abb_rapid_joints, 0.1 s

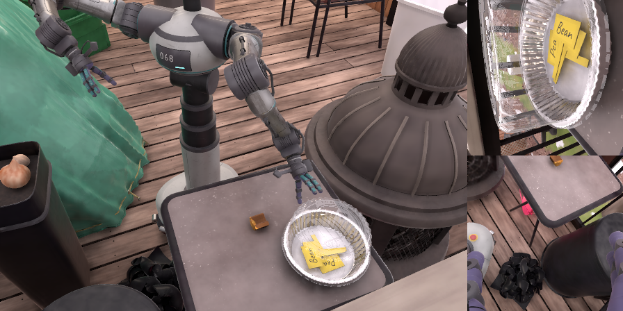R joints 138 53 50 114 -29 -45 10, 315 -87 1004, 8 73 -67, 92 21 34, 83, tips 0 -50 96, 8 49 97, -8 49 97. L joints 107 18 -36 114 -2 65 34, 305 475 809, 65 60 -46, -34 -31 -89, 83, tips 0 64 87, 8 -63 88, -8 -63 88. Torso joints 255. Camera 909 515 1539, -65 -27 -71, -38 92 1
T_ROB_R: MoveAbsJ [137.8,53.4,50.5,114.2,-29.1,-45.2,10.4], vmax, fine, tool0;
T_ROB_R: g_MoveTo 83.2;
T_ROB_R: Set_thumb [0.0,-49.8,96.1];
T_ROB_R: Set_index [7.6,49.0,96.9];
T_ROB_R: Set_middle [-7.6,49.0,96.9];
T_ROB_L: MoveAbsJ [106.7,17.6,-36.4,114.1,-2.0,65.0,33.9], vmax, fine, tool0;
T_ROB_L: g_MoveTo 83.2;
T_ROB_L: Set_thumb [0.0,64.0,86.7];
T_ROB_L: Set_index [7.6,-62.6,88.3];
T_ROB_L: Set_middle [-7.6,-62.8,88.3];
Set_torso [254.5];

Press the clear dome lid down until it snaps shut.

T_ROB_L: MoveAbsJ [117.8,18.2,-40.7,113.7,-18.4,45.4,39.2], vmax, fine, tool0;
T_ROB_L: Set_thumb [0.0,63.9,86.8];
T_ROB_L: Set_index [7.6,-62.8,88.2];
T_ROB_L: Set_middle [-7.6,-63.1,88.1];
